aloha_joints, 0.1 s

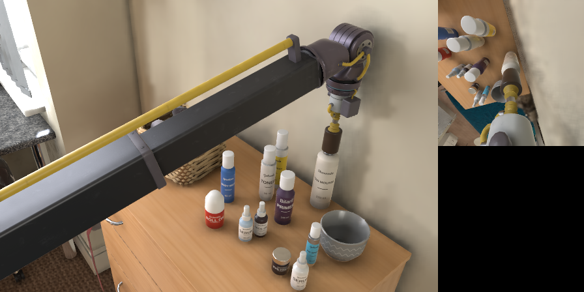R joints 52 105 289 312 0 -105 -92, 686 -827 211, 0 0 -100, 64 -77 0, 0. Torso joints 691. Camera -77 -673 667, 82 10 -56, 13 -99 0
[0.915, 1.834, 0.289, 0.312, 0.001, -1.835, -1.607, 0.00, 0.691]

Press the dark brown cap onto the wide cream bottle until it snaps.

[0.915, 1.825, 0.287, 0.311, 0.001, -1.826, -1.607, 0.00, 0.691]
